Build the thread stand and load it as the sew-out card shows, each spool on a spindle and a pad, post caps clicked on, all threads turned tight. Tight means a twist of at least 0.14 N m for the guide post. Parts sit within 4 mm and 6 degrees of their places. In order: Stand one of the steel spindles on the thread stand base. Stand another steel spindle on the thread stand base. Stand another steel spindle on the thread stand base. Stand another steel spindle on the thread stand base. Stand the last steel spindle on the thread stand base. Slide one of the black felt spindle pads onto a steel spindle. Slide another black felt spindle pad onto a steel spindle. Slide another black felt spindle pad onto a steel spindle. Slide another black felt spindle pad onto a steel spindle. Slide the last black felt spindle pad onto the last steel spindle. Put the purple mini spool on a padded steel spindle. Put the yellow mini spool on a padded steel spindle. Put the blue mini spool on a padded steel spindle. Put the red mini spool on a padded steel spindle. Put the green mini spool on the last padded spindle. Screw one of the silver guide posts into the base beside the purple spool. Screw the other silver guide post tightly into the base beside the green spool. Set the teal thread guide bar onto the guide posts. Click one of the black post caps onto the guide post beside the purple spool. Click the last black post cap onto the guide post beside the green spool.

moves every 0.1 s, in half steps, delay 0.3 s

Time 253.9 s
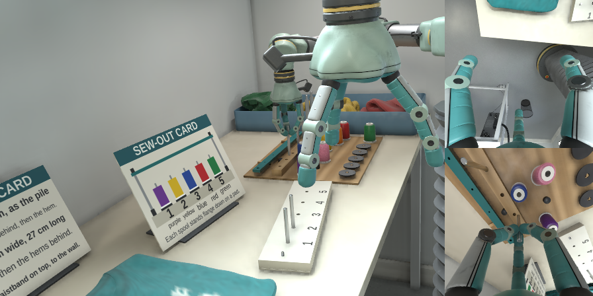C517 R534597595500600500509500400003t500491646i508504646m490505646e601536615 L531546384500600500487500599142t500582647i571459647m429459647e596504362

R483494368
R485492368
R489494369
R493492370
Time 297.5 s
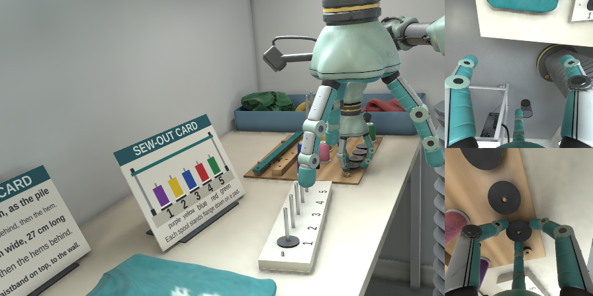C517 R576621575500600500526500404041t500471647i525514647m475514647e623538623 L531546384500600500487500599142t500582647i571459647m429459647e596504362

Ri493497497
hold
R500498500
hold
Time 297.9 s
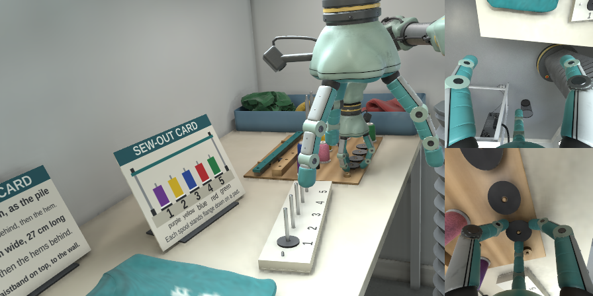C517 R576621575500600500526500404039t500472646i524513646m476514647e623538623 L531546384500600500487500599142t500582647i571459647m429459647e596504362

R500496498
R499482494
R494466483
R478454456
R460450427
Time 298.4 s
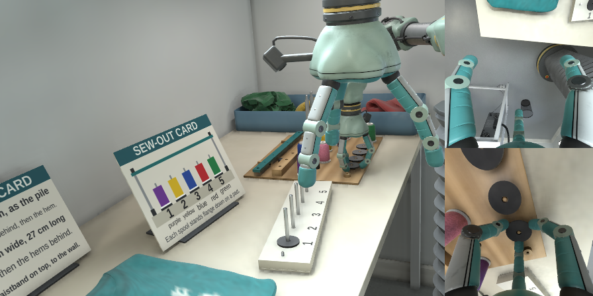C517 R575621575500600500526500404039t500472646i524513646m476514647e623538623 L531546384500600500487500599142t500582647i571459647m429459647e596504362

R444452403m507495497e384514465
R435454391e368512450
R434454387
R434454385
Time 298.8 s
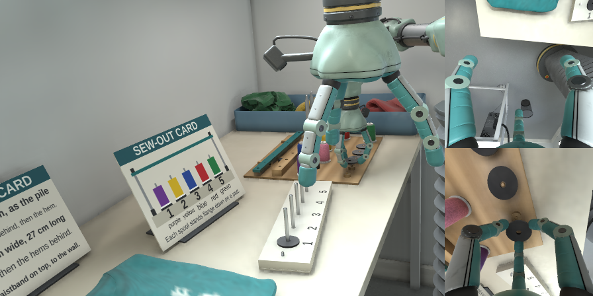C517 R572615570499600500526500404039t500472646i524513646m476514647e617539621 L531546384500600500487500599142t500582647i571459647m429459647e596504362

R434454385
R434456385
R434454385
R434456385498500500500
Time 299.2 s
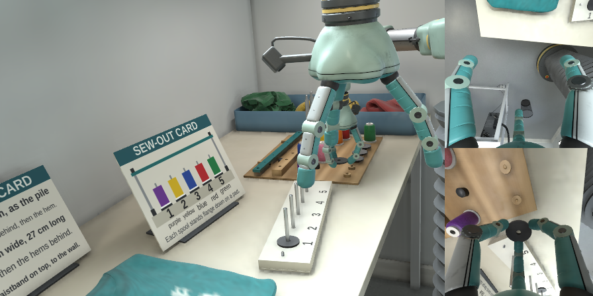C517 R561607551500600500526500404039t500472646i524513646m476513647e595541612 L531546384500600500487500599142t500582647i571459647m429459647e596504362

R434454387
R434456387
R434454387
R434456385
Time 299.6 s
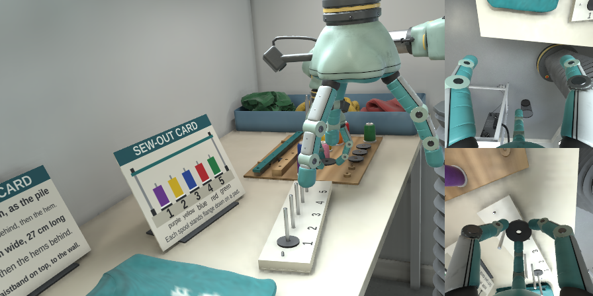C517 R549600531500600500526500404039t500472646i524513646m476513647e575540596 L531546384500600500487500599142t500582647i571459647m429459647e596504362

R434454387
R434456387
R437458394
R444464401
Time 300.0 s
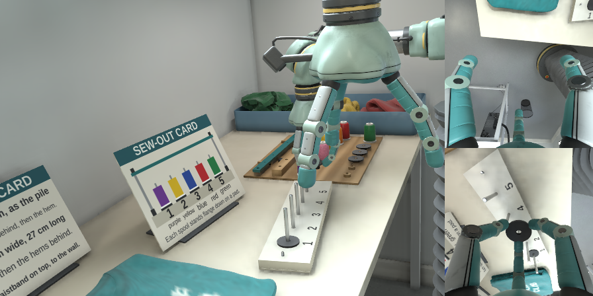C517 R537593512500600500526500404039t500472646i524513646m476513647e561536578 L531546383500600500487500599142t500582647i571459647m429459647e596504362

R456478425
R473494450
R485502476
hold
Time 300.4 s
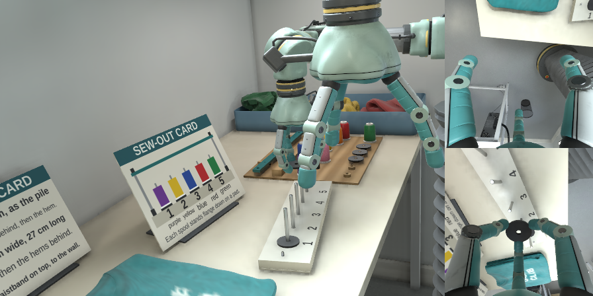C517 R526586493500600500526500404039t500472646i524513646m476513647e553531558 L531546383500600500487500599142t500582647i571459647m429459647e597504362

hold
hold
Ri494499498
hold
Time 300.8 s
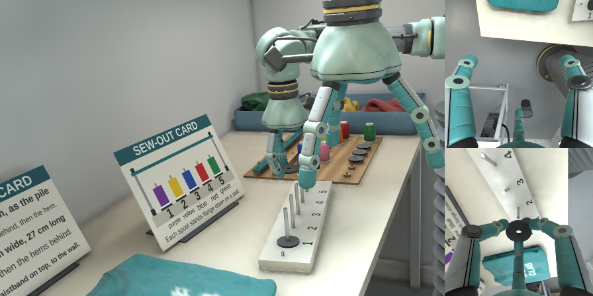C517 R522586486500600500526500404039t500472646i524513646m476513647e551531550 L531546383500600500487500599142t500582647i571459647m429459647e597504362

hold
hold
R503498507
hold
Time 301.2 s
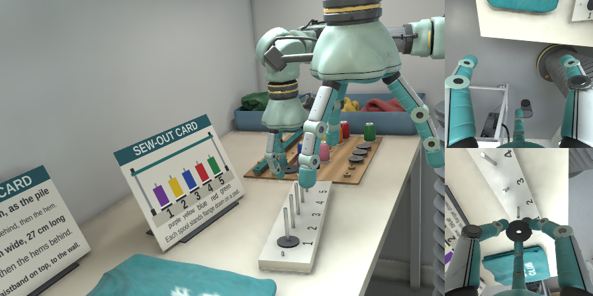C517 R522586486500600500526500404039t500472646i524514646m476513647e551531551 L531546383500600500487500599142t500582647i571459647m429459647e597504362

hold
hold
hold
R502516502
R502536502t500505498i494497498
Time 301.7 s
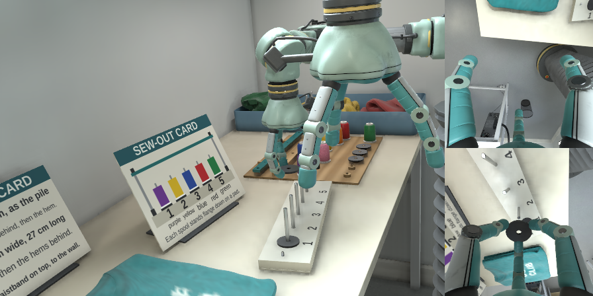C517 R522586487500600500526500404039t500472646i524514646m476513647e551531551 L531546383500600500487500599142t500582647i571459647m429459647e597504362

R504554503
R504560503
R504550503
R502540502
R502526502
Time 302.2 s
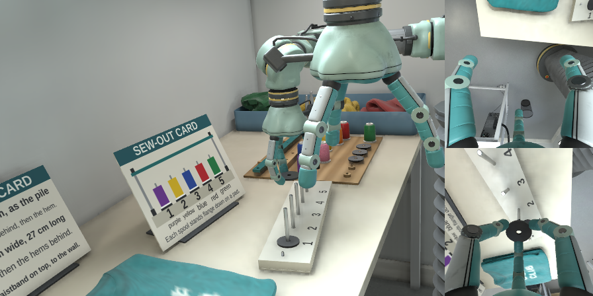C517 R522591487500600500526500404039t500472646i524514646m476513647e551534551 L531546383500600500487500599142t500582647i571459647m429459647e597504362

R502522502
R502524500
R504532501
R502548500
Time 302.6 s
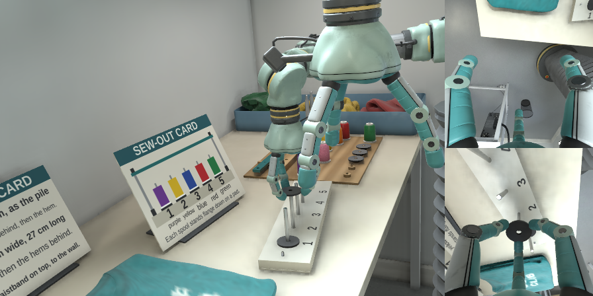C517 R522599487500600500526500404039t500472646i524514646m476513647e551539551 L531546383500600500487500599142t500582647i571459647m429459647e597504362

R502560502
R502564502
R502558502
R504544503
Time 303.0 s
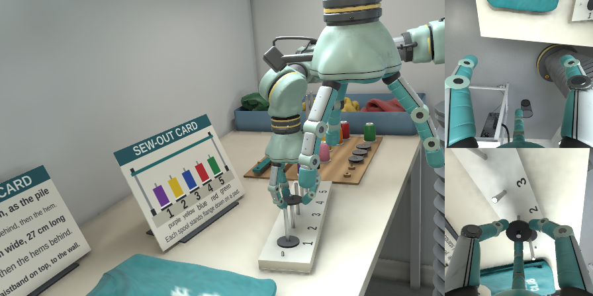C517 R522604486500600500526500404039t500472646i524514646m476513647e552543551 L531546383500600500487500599142t500582647i571459647m429459647e597504362

R504530503
Ri495497499m508497497
hold
hold
